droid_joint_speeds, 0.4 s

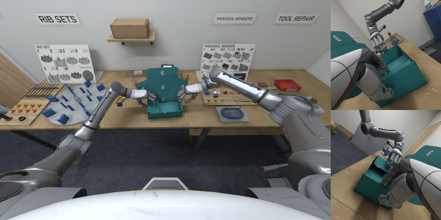R joints 53 49 -54 87 123 -56 -69, 632 -122 78, -2 36 -93, -6 93 36, 28, tips 15 28 134, 25 73 136, 7 73 135, -11 73 131. L joints 29 29 -18 96 86 -72 -51, 624 105 57, 6 -41 -91, -13 90 -41, 44, tips 14 -21 134, 25 -80 135, 7 -82 135, -12 -78 131. Torso joints 696. Base. Head 0 52. Camera 129 0 623, 62 0 -79, 0 -100 0

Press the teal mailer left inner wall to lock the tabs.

[0.00, 0.00, 0.00, 0.00, 0.00, 0.00, 0.00, 0.73, 0.000, 0.000, 0.000, 0.000, 0.000, 0.000, 0.000, 0.000, 0.000, 0.000, 0.000, 0.000, 0.10, 0.04, -0.21, 0.06, -0.29, -0.07, 0.26, 0.56, -0.001, 0.003, 0.000, -0.002, 0.002, 0.000, 0.000, 0.005, 0.000, 0.003, 0.000, 0.000, 0.000, 0.000, 0.000, 0.000, 0.00, 0.00]
